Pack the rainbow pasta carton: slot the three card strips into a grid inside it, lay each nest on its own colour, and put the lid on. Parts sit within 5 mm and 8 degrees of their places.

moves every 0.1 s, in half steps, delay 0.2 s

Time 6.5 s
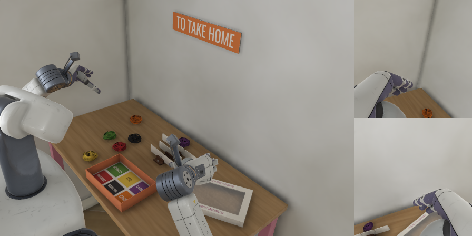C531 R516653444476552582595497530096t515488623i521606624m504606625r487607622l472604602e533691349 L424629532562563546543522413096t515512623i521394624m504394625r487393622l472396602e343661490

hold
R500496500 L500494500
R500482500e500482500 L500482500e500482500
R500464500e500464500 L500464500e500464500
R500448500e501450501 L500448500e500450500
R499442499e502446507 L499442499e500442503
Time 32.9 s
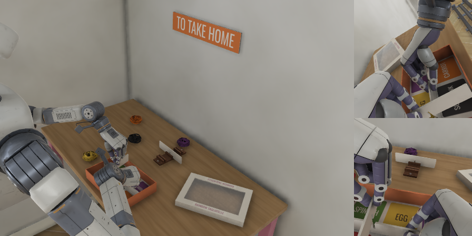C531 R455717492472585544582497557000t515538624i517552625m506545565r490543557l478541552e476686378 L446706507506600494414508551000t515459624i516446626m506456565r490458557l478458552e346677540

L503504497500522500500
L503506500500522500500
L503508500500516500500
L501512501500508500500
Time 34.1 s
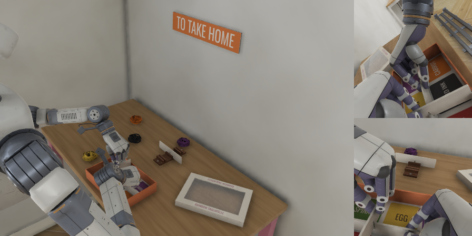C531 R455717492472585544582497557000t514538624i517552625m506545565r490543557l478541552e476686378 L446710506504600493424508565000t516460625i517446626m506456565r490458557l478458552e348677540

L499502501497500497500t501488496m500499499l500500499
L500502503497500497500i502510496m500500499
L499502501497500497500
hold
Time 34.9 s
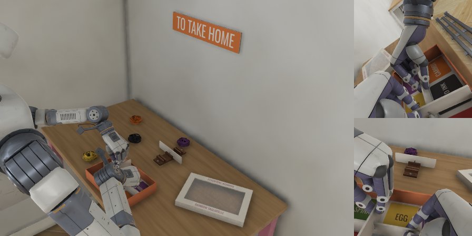C531 R455717492472585544582497557000t515538624i517552625m506545565r490543557l478541552e476686378 L446710507507599490425512565000t515459625i517446625m507455563r489457556l478458551e347677539

L499502501497500497500
L500502503
L500510500499500499500
L500516500
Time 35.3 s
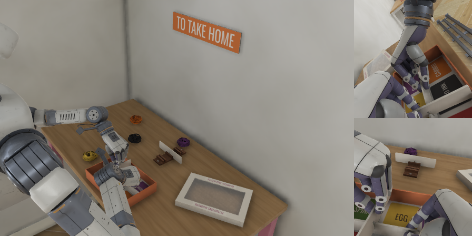C531 R455717492472585544582497557000t515538624i517552625m506545565r490543557l478541552e476686378 L446710507509599488425514565000t515459625i517446625m507455563r489457556l478458551e346678539

L500522500
L500522500
L500522500
L500518500
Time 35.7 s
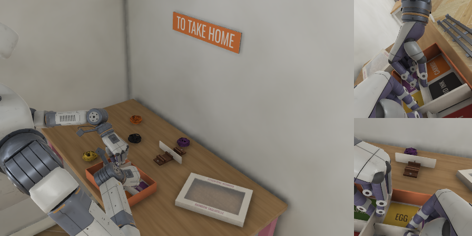C531 R455717492472585544582497557000t515538624i517552625m506545565r490543557l478541552e476686378 L446713507509599488425515565000t515459625i517446625m507455563r489457556l478458551e345679538

L500512500
hold
hold
Rt500503499i500497499 Lt501495498i501506498
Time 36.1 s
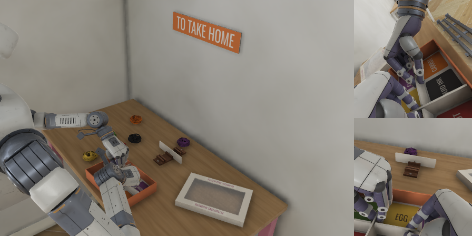C531 R455717492472585544582497557000t515538624i517552625m506545565r490543557l478541552e476686378 L446716507509599488425515565000t515459625i517446625m507455563r489457556l478458551e345680537

Rt500499500i500499500 L500500500t500501500i500501500
R499498501t500498500i500502500 Lt500502500i500498500
R499496501t500496500i499504500 L500496500t500504500i500496500
R499484501t500494500i498511500m500499502r500500502l500500502 L500484500t500509500i499492500m500500502r500501502l500500501
R501468499i499509500m500499505r500498503l500500503 L501466501t500502500i499498500m500499503r500502504l500500503
R505450497501496499500t500499501m500500504r500499503l500499503 L506454505500494500500t500507500i499494500m500501506r500501504l501502505
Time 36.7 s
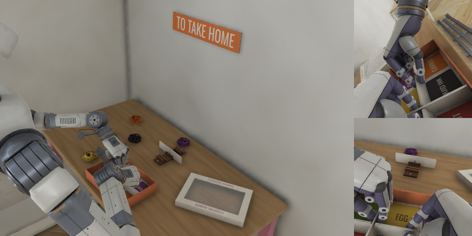C531 R455717492472585544582498557000t515535624i516553625m506545565r490543557l478541552e476686378 L446716507509599488425515565000t515462625i517444626m507455563r489457556l478458551e345680537

R512446489501492496500m500501504r500497504l500500503 L513452512500488500500m500501504l501501503
R526454480504480493500m500501503r500498504l500500502 L528470523499476501500i499496500m500503505r500500502l501502504
R538468467505472488500m500500502l500500502e551432446 L540486530500466503500m500501504r500500502
R547478462505466486500m500500502r500500502 L547498534500460503500l501501503
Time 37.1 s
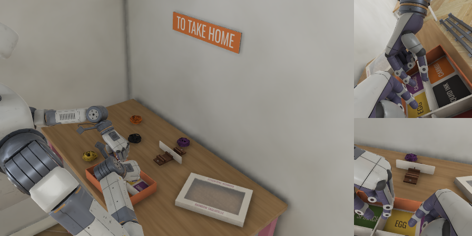C531 R456709491472586544581496559007t515532625i516562625m506544570r490541561l478540556e479684378 L447709508509599489423515562008t515469625i516437626m507456569r490459561l478460555e346678539

R549480458506464484500m500500502r500500502 L550498537501460501500m500500502r500500502
R549480458506462484500l501500501 L549498538501460501500m500500502r500500502l500500502
R549480458506462484500r500501501 L547500537501460501500l500500501
R550480459506462484500m500499501r500501501l500499501 L549500538500458503500r500500501
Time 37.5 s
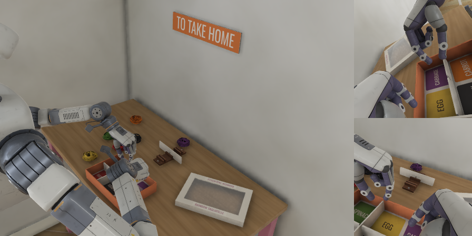C531 R464703484471587540565487575006t515532625i515562625m506544572r490539565l478540558e489669367 L456707514510599491410513541010t515471625i515436626m507457573r490459563l479461559e350678539

R547480459506464487500l500499501 L549500538500458503500r500501501
R547480459506464487500 L547500537501458501500
R546480461506464484500 L546500536503460503500r500501501
R542482465505468486500 L543498533503464503500
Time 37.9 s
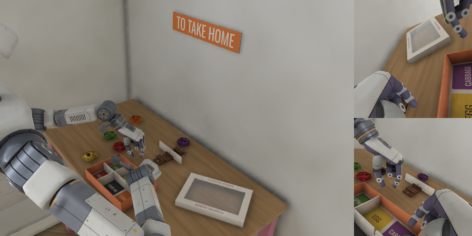C531 R473699476471588536543478588006t515532625i515562625m507544574r490540566l478540559e493651356 L465707522510599494402511514010t515471625i515436626m507457574r490459565l478461560e357679537

R538484467505472488500 L541498532501466501500
R534486471505476491500 L539500532501466501500
R526490477504480493500 L542500535501464501500
R515492486503486494500 L546498536501460501500
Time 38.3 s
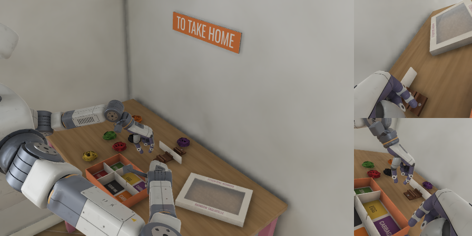C531 R482696468472590533520472594006t515532625i515562625m507543574r490540566l478539559e495637350 L474707529510599497401510489010t515471625i515436626m507457574r490460566l478461560e365680533

R507496493 L550500537501458501500
R503498497501496499500 L550500537503458503500
R499500499500498500500 L547498537502460504500
L547498537500460503500
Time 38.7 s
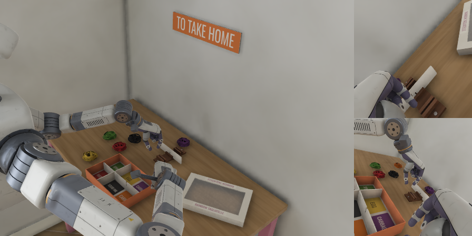C531 R486694465472590533510469595006t515532625i515562625m507543574r490540566l478539559e494635348 L483707536509600500407509463010t515471625i515436626m507457574r490460566l478461560e375680529

R499500501 L547498537501460501500
L541500532501464501500
L531500522501474501500
L519500515501484501500
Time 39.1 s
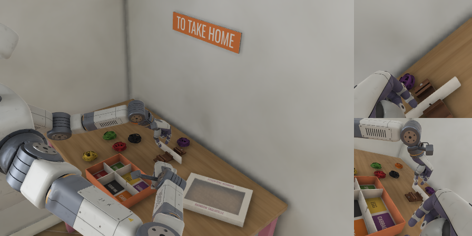C531 R486694465472590532509469595006t515532625i515562625m507543574r490540566l478539559e494635348 L492706544507600503421507439010t515471625i515436626m507457574r490460566l478461560e388676524

hold
L503498503
hold
hold
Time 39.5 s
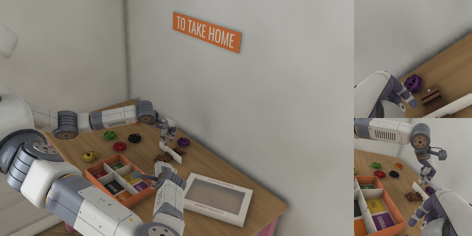C531 R486694465472590532509469595006t515532625i515562625m507543574r490540566l478539559e494635348 L497706547505600504429507429010t515471625i515436626m507457574r490460566l478461560e395673522

L500512500
L500522500e497502500
L500534500e496504499
L501534501
L500534500
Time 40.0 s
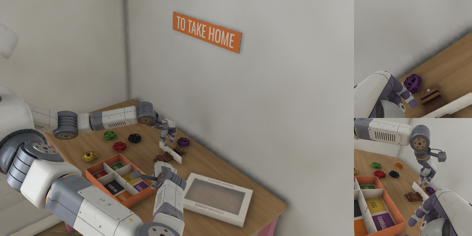C531 R486694465472590532509469595006t515532625i515562625m507543574r490540566l478539559e494635348 L497708547505600504429507430010t515471625i515436626m507457574r490460566l478461560e395674522

L500528500
L499516499
hold
hold
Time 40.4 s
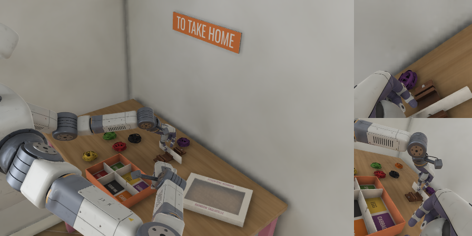C531 R486694465472590532509469595006t515532625i515562625m507543574r490540566l478539559e494635348 L497714547505600504429507430010t515471625i515436626m507457574r490460566l478461560e394675521

Lt500494500i501506500
hold
Lt500494500i501507500
Lt500494500i501506500
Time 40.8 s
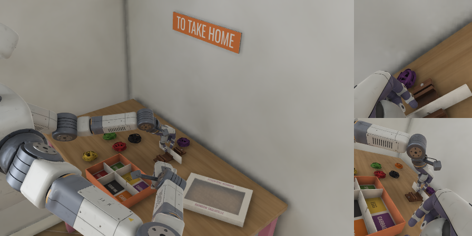C531 R486694465472590532509469595006t515532625i515562625m507543574r490540566l478539559e494635348 L497715547505600504429507430006t515468625i516438626m507457574r490460566l478461560e394675520

Lt500495500i501506500
Lt500494499i501506499
Lt500498499i500503499
Lt501493498i501507498m500499499r500500499l501500499
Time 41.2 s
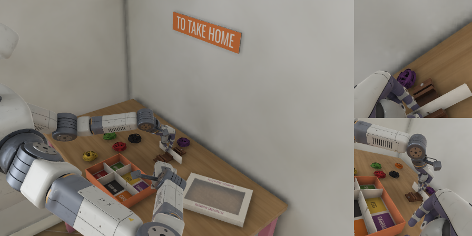C531 R486694465472590532509469595006t515532625i515562625m507543574r490540566l478539559e494635348 L497715547505600504429507430000t515462625i517445626m507457574r490460566l478461560e394675520

Lt501492497i501508497m500500497r500500497l501500497
Lm500500497
Li501508497m500500497r500500497l501500497
Lm500500497r500500497l501500497
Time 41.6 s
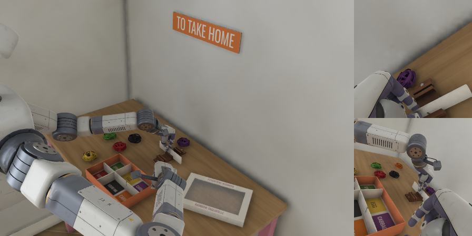C531 R486694465472590532509469595006t515532625i515562625m507543574r490540566l478539559e494635348 L497715547505600504429507430000t515461624i517447626m507457572r490460564l479461558e394675520

L500492500m500500497
L500476500m500500497r500499497l500499498
L500456500
L500438500m500500497r500499498l500499499
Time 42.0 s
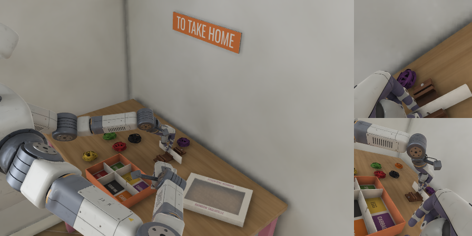C531 R486694465472590532509469595006t515532625i515562625m507543574r490540566l478539559e494635348 L497714547505600504429507430000t515461624i517447626m507457568r490460561l479461555e394675521

L494438489500508500500
L483456474500520500500m500499498r500499499l500499499
L471480458500530500500
L467494449500536500500
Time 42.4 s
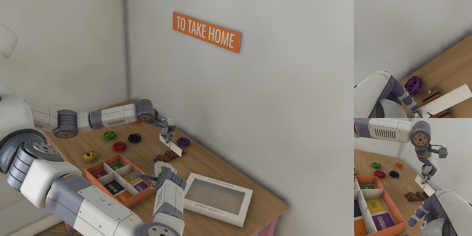C531 R486694465472590532509469595006t515532625i515562625m507543574r490540566l478539559e494635348 L496703546506600504427507432000t515461624i517447626m507456565r490459559l479460553e394673523

L466500445500540500500
L466502445500540500500e453514520
L466500445500540500500e456510519
L464500447499540501500
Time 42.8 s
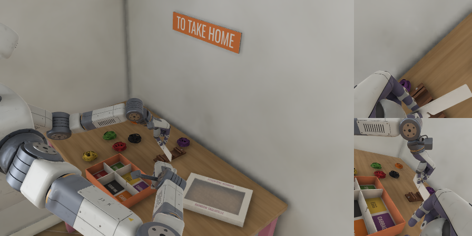C531 R486694465472590532509469595006t515532625i515562625m507543574r490540566l478539559e494635348 L490702536507600503413507452000t515461624i517447626m507456564r490458558l478459553e386677525

L464500447499540501500
L464502447499540501500
L466500445499540499500
L466502445497540500500
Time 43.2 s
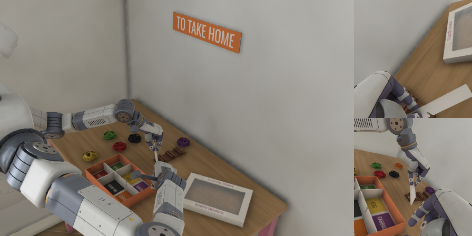C531 R486694465472590532509469595006t515532625i515562625m507543574r490540566l478539559e494635348 L483702525507600502403507477000t515461624i517447626m507456564r490458558l478459553e378679529

L466500445500540500500
L467500447500540500500
L464500447500540500500
L464502447499540501500
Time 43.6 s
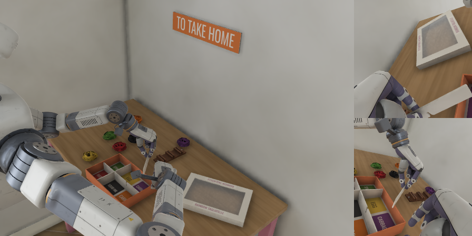C531 R486694465472590532509469595006t515532625i515562625m507543574r490540566l478539559e494635348 L476702514507600500400507505000t515461624i517447626m507456564r490458558l478459553e372680531

L464500447499538501500
L466500445499540501500
L466502445500538500500
L464506447500534500500
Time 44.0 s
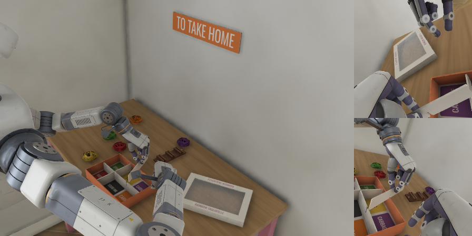C531 R486694465472590532509469595006t515532625i515562625m507543574r490540566l478539559e494635348 L469702503507600498405507531000t515461624i517447626m507456564r490458558l478459553e368680533

L465510452499526501500
L468514464499514501500
L479512476
hold
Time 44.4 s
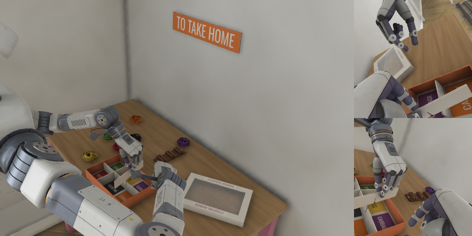C531 R486694465472590532509469595006t515532625i515562625m507543574r490540566l478539559e494635348 L462703493506600496414507550000t515461624i517447626m507456564r490458558l478459553e366680533

L497502497
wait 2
L501500501499500499500
L500500503
L500502503497500497500
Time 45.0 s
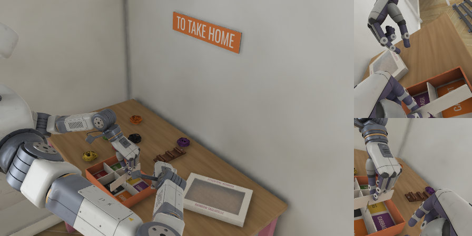C531 R486694465472590532509469595006t515532625i515562625m507543574r490540566l478539559e494635348 L460705491506600496414507551000t515461624i517447626m507456564r490458558l478459553e364682532

hold
L499502501497500497500
L499502501
L499506501497500500500
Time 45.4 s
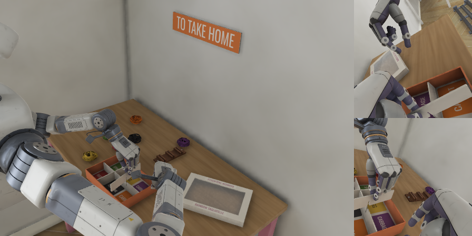C531 R486694465472590532509469595006t515532625i515562625m507543574r490540566l478539559e494635348 L460705491507600495414509551000t515461624i517447626m507456564r490458558l478459553e363682532

L500508500497500500500
L500508500499504499500
L500506500500508497500
L503504500500516500500
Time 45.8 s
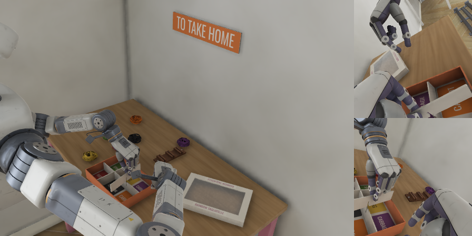C531 R486694465472590532509469595006t515532625i515562625m507543574r490540566l478539559e494635348 L460706492507599493414510551000t515461624i517447626m507456564r490458558l478459553e362682532

L504504498500522500500
L504506498500522500500
L501508499500516500500
L500512500500510500500
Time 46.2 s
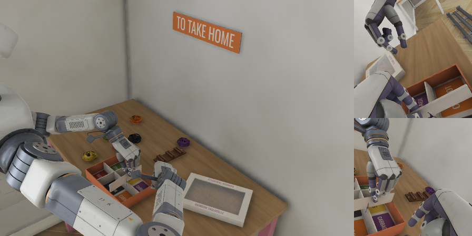C531 R486694465472590532509469595006t515532625i515562625m507543574r490540566l478539559e494635348 L460707491507599492420511559000t515461624i517447626m507456564r490458558l478459553e363681533

L500518500
L500516500
hold
hold
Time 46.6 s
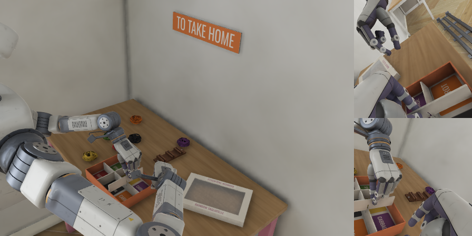C531 R486694465472590532509469595006t515532625i515562625m507543574r490540566l478539559e494635348 L460709491507599491425511565000t515461624i517447626m507456564r490458558l478459553e364681533

hold
L500504500t501490497i502510496r500499499l500500499
L500510500i502511496m500500499r500499498
L500516500l500499499
L500518500
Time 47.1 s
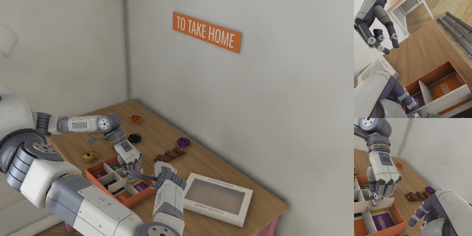C531 R486694465472590532509469595006t515532625i515562625m507543574r490540566l478539559e494635348 L460710491507599491425511565000t515460624i517447625m507456564r490458558l478459552e363681533

L500518500
L500520500
L500522500
L500522500
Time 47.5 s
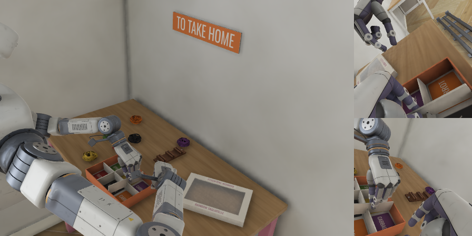C531 R486694465472590532509469595006t515532625i515562625m507543574r490540566l478539559e494635348 L460713491507599491425511565000t515460624i517447626m507456564r490458556l478458551e363682532

hold
L499510501
hold
hold
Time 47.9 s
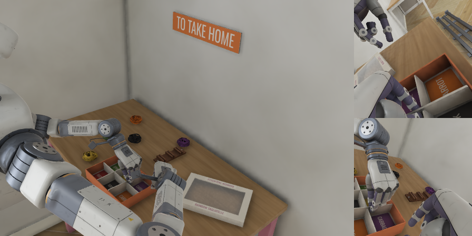C531 R486694465472590532509469595006t515532625i515562625m507543574r490540566l478539559e494635348 L460716491507599491425511565000t515460624i517447626m507456564r490458556l478458551e362683531

L500500500t501495498i501505498
Lt501500500i500501500
Lt500502500i500498500
L500498500t500504500i500496500
L500490500t500508500i499492499m500501503r500501502l500501501
L500480500i498492499m500501505r500501504l501502505
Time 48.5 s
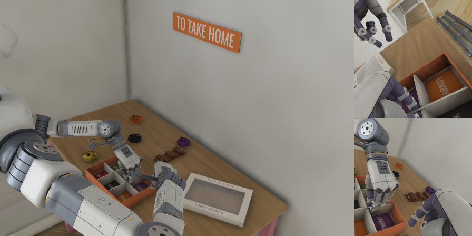C531 R486694465472590532509469595006t515532625i515562625m507543574r490540566l478539559e494635348 L460716491507599491425511565000t515462624i517446626m507456564r490458556l478458551e362683531

L501468501t500503500i499495500l500501503
L500460500m500502504r500501506l501502503
L500462500m500501504l501502503
L500472500r500501505
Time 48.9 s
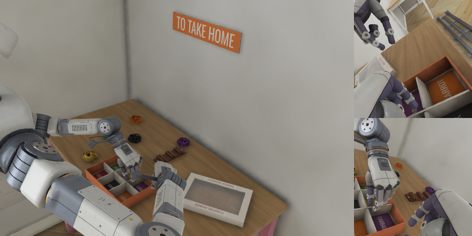C531 R486694465472590532509469595006t515532625i515562625m507543574r490540566l478539559e494635348 L460713491507599491425511565006t515469624i516438625m507457568r490459560l478460555e363682532

L500486500i499501500r500500502l500500502
Lm499499502r500500501
Lr500500501l500500501
Ll500500501
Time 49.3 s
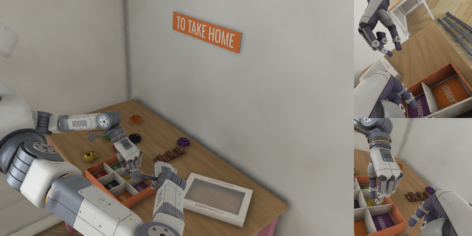C531 R486694465472590532509469595006t515532625i515562625m507543574r490540566l478539559e494635348 L460707491507599492425511565005t515468624i516438625m507458572r490460565l479462558e364680533

L500500500m500499502l500500501
B500501496
B500506485
B500512469
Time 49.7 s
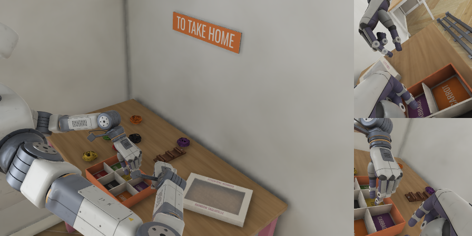C531 R486694465472590532509469595006t515532625i515562625m507543574r490540566l478539559e494635348 L460707491507599491425511565006t515468624i515438625m506457574r490460566l478461559e364680533

B501519452
B501523439
B500527430
B498529426
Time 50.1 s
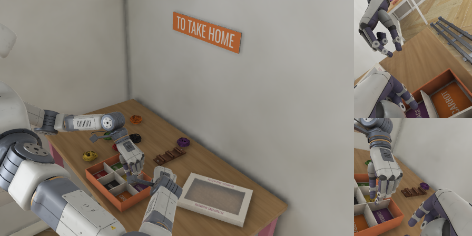C531 R486694457475590535518469593006t515532625i515562625m507543574r490540566l478539559e485635342 L463707486506599491432511572006t515468624i515438625m506456575r490460566l478461559e370680537

B497528428
B496526432
B496522441
B496517455
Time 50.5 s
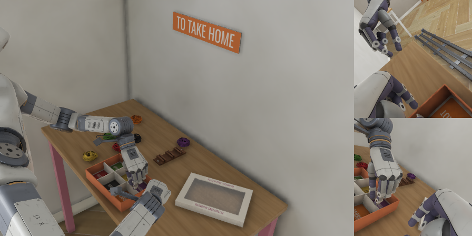C531 R482694441483590539537469587006t515532625i515562625m507543574r490540566l478539559e459635329 L466707474504599490448511585006t515468624i515438625m506456575r490460566l478461559e385680543

B496510471
hold
hold
hold
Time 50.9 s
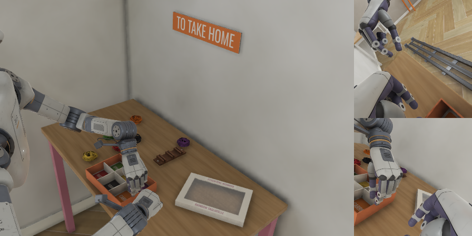C531 R478694432488590541547469583006t515532625i515562625m507543574r490540566l478539559e439635323 L466707467503599489458511590006t515468624i515438625m506456575r490460566l478461559e395680545

hold
hold
hold
hold
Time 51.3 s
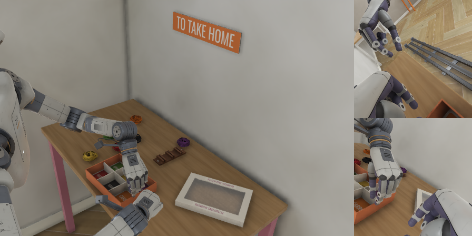C531 R479694432487590541547469583006t515532625i515562625m507543574r490540566l478539559e438635323 L466707467503599489458511590006t515468624i515438625m506456575r490460566l478461559e395680545

hold
Le497506495
Le490528472
Le481548446
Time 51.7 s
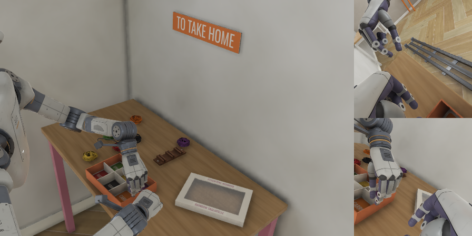C531 R478694432488590541547469583006t515532625i515562625m507543574r490540566l478539559e438635323 L466707467503599489458511590006t515468624i515438625m506456575r490460566l478461559e395680545

Le476558428
Le477554421
Le480550415
Le484544410
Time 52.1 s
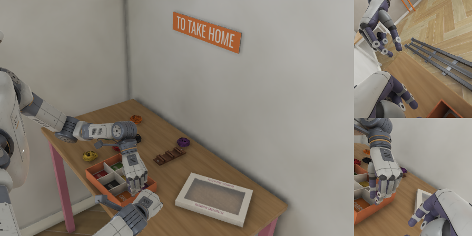C531 R478694432488590541547469583006t515532625i515562625m507543574r490540566l478539559e438635323 L466707467503599489458511590006t515468624i515438625m506456575r490460566l478461559e392688536

Le486536404
Le489528401
Le492518425
hold
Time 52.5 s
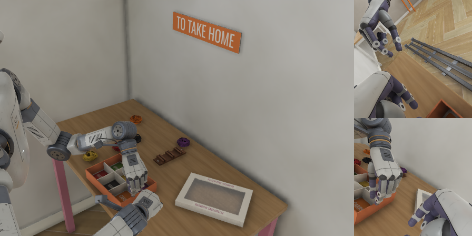C531 R478694432488590541547469583006t515532625i515562625m507543574r490540566l478539559e438635323 L466707467503599489458511590006t515468624i515438625m506456575r490460566l478461559e388697519

hold
hold
hold
hold
